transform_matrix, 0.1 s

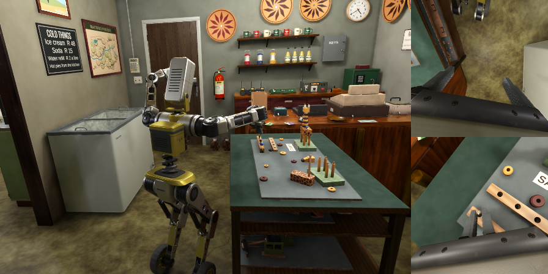R 626 -298 85, 48 -14 -86, -28 -96 0, 12. L 448 191 368, 0 0 -100, 0 100 0, 110. Base. Camera -1117 -907 635, 81 50 -30, 52 -86 -5
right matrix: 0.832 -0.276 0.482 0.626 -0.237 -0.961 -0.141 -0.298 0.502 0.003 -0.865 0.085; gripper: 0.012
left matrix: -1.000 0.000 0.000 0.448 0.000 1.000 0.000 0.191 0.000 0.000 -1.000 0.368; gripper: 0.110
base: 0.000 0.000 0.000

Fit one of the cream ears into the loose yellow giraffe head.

right matrix: 0.831 -0.277 0.482 0.612 -0.239 -0.961 -0.140 -0.340 0.502 0.002 -0.865 0.085; gripper: 0.000
